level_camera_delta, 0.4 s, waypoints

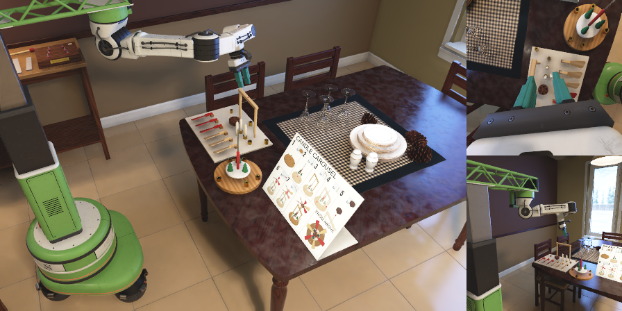R 49 943 1614, 24 94 -24, -69 -1 -72, 35. Base. Camera 1264, 0 65 76, 100 0 0

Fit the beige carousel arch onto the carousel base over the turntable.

R510542582501537500500 B500500500
